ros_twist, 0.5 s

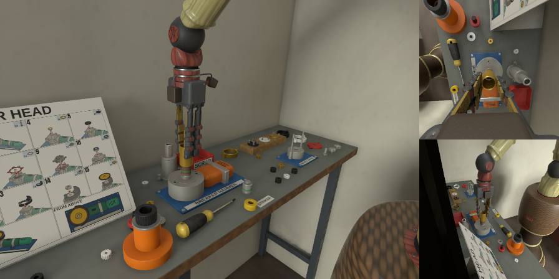R 596 -110 142, 0 1 -100, 96 -27 0, 34. Camera 212 401 411, 49 -80 -36, -85 -53 3

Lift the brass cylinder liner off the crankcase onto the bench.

twist: {linear: {x: -0.030, y: -0.111, z: 0.049}, angular: {x: 0.00, y: 0.00, z: 0.00}}
gripper: {position: 0.021}
